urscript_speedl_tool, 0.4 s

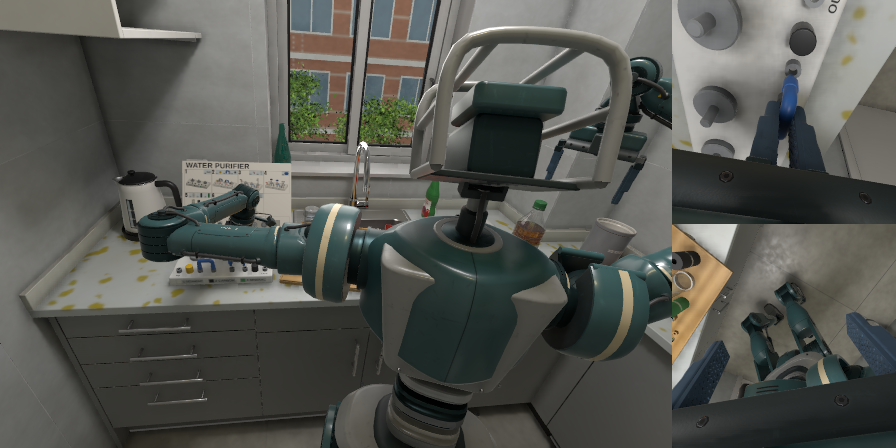R 522 227 603, 0 100 0, 75 1 -67, 110. L -270 596 800, -21 98 -2, 12 0 -99, 11. Base. Camera 686, 3 50 87, 100 -7 0

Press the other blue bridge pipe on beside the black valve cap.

speedl(in_tool([0.000, 0.000, 0.000, 0.00, 0.00, 0.00]), a=5) # right
rq_move(0) # right
speedl(in_tool([0.003, -0.001, 0.000, 0.00, 0.00, 0.00]), a=5) # left
rq_move(255) # left
set_base([0.000, 0.000, 0.000])
